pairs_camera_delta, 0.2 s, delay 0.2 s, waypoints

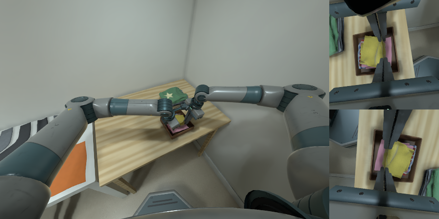R 145 83 746, -17 63 76, -43 -74 52, 3. L 65 107 713, 25 44 86, 46 72 -51, 2. Base. Camera 663, 0 -68 -73

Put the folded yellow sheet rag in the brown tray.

R: position x=+2 y=+6 z=-1 rotation rx=+0.0 ry=-0.1 rz=+0.2 grip=-1 | L: position x=+2 y=+6 z=+1 rotation rx=+0.3 ry=-0.2 rz=+0.4 grip=+1 | base forward=+0 left=+0 turn_left=+0.0
